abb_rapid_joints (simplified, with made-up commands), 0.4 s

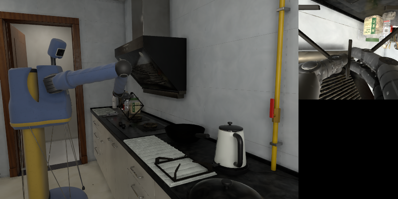R joints 104 35 -121 128 9 -41 7, 748 133 273, 65 72 -25, -74 67 0, 0, tips 0 -10 176, 15 12 178, -15 12 177. Torso joints 662. Base. Camera 244 -1937 496, 32 94 -12, 94 -33 -2
MoveAbsJ [104.5,34.9,-120.9,127.9,9.4,-40.7,6.8], v10, fine, tool0;
g_MoveTo 0.0;
Set_thumb [0.0,-10.2,176.2];
Set_index [15.2,11.9,178.2];
Set_middle [-15.2,12.1,177.4];
Set_torso [662.3];
Set_base [0.0,0.0,0.0];

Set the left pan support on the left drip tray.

MoveAbsJ [107.5,30.1,-121.0,123.4,-1.2,-37.1,17.8], v100, fine, tool0;
Set_thumb [0.0,13.6,164.0];
Set_index [15.2,-8.1,168.8];
Set_middle [-15.2,-6.8,168.6];
